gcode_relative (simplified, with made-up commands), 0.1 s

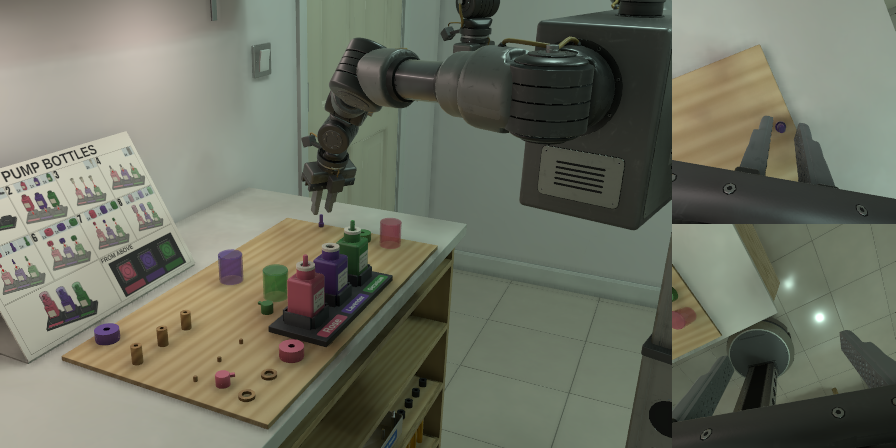R 488 -312 298, 0 0 -100, 0 -100 0, 110. L 696 -31 57, 34 -15 -93, -39 -92 0, 24. Base. Camera -285 1118 595, 59 -72 -36, -77 -63 0

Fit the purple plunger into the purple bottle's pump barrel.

T2 G91 G1 X0.0 Y-0.1 Z-4.2
